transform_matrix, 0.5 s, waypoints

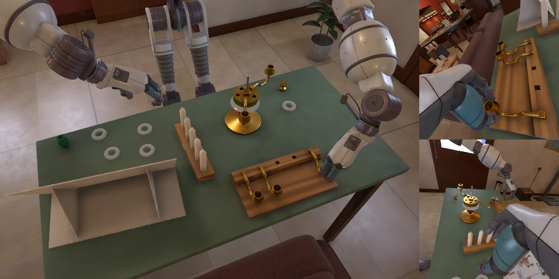R 535 -264 261, -28 17 -94, 49 87 1, 64, tips 22 16 153, 33 100 155, 9 100 154. L 878 254 85, -2 1 -100, -53 85 2, 21, tips 22 -35 153, 34 -77 155, 9 -76 155. Base. Camera 1267 -291 941, -58 20 -79, 32 95 0
right matrix: -0.822 0.495 -0.283 0.535 0.464 0.869 0.173 -0.264 0.332 0.011 -0.943 0.261; gripper: 0.064; thumb: 0.022 0.016 0.153; index: 0.033 0.100 0.155; middle: 0.009 0.100 0.154
left matrix: -0.847 -0.530 -0.023 0.878 -0.531 0.848 0.006 0.254 0.016 0.017 -1.000 0.085; gripper: 0.021; thumb: 0.022 -0.035 0.153; index: 0.034 -0.077 0.155; middle: 0.009 -0.076 0.155
base: 0.000 0.000 0.000

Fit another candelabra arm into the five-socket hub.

right matrix: -0.822 0.495 -0.283 0.535 0.464 0.869 0.173 -0.264 0.331 0.011 -0.943 0.261; gripper: 0.063; thumb: 0.022 0.016 0.154
left matrix: -0.843 -0.528 -0.102 0.879 -0.530 0.848 0.000 0.254 0.086 0.053 -0.995 0.086; gripper: 0.003; thumb: 0.023 -0.055 0.148; index: 0.033 -0.068 0.152; middle: 0.008 -0.068 0.150
